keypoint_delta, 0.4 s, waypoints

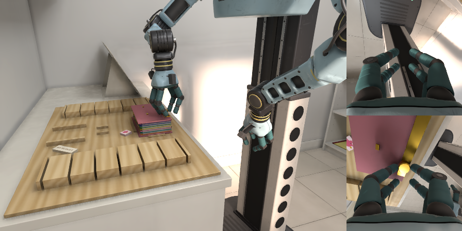R -24 261 764, 6 100 -6, 81 -2 59, 23, tips 19 -19 131, 19 20 131, -19 19 131, -19 -19 131. L 275 381 758, 11 88 45, -62 -29 72, 19, tips 19 18 131, 19 -18 131, -19 -18 131, -19 18 131. Base. Camera 1140, -1 34 94, 100 2 0

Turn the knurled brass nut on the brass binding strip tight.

R500501500496499498504499503t500499500i500501500m500494500r500507500 L500499500498499504504502497t500500500i500500500m500500500r500500499 B500500500
